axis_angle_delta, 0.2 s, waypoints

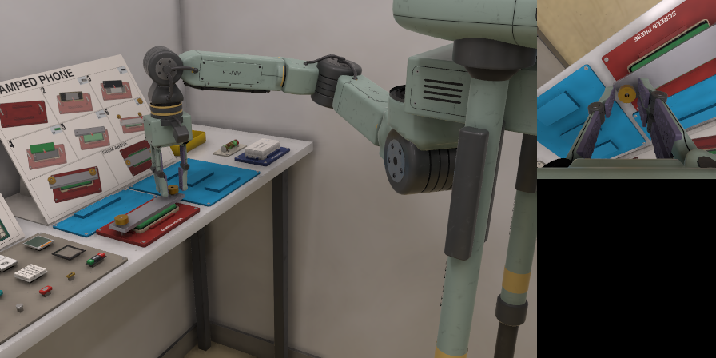R 738 92 876, 0 0 -100, 36 93 0, 33. Base. Camera -131 837 1332, 59 -72 -37, -78 -63 -2

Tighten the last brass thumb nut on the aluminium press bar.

position: 0.0 -0.1 0.0; rotation: 0.00 0.00 1.00 27.6
base: 0.0 0.0 0.0
